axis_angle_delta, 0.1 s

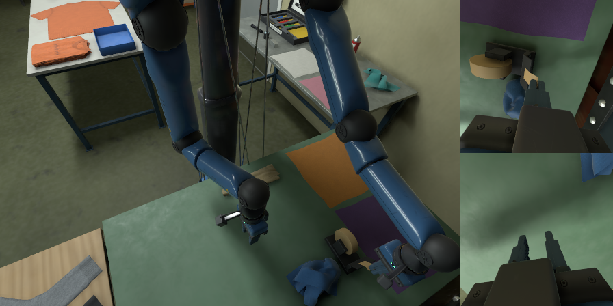R 423 -132 274, 9 0 -100, 100 1 9, 31. L 660 150 277, -10 0 -100, 99 -6 -10, 2. Base. Camera 633 -312 1007, -56 27 -78, 42 91 2

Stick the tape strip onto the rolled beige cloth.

right position: 0.0 0.0 0.0
left position: -0.9 0.0 0.3; rotation: -0.11 -0.99 0.00 1.0; gripper: 0.0
base: 0.0 0.0 0.0
